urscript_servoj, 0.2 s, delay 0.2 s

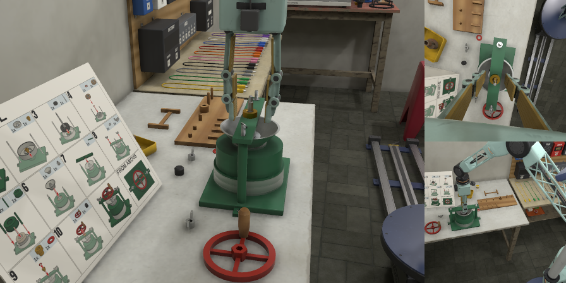R joints -43 47 89 0 44 -47, 668 586 176, 0 0 -100, -100 1 0, 60. Torso joints 144. Camera 560 1462 517, 19 -88 -43, -98 -21 -1
servoj([-0.7423, 0.8212, 1.5522, -0.0004, 0.7672, -0.8226])
rq_move(168)
set_torso([0.144])

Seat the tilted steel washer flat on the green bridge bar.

servoj([-0.7460, 0.7694, 1.5246, 0.0100, 0.8375, -0.8170])
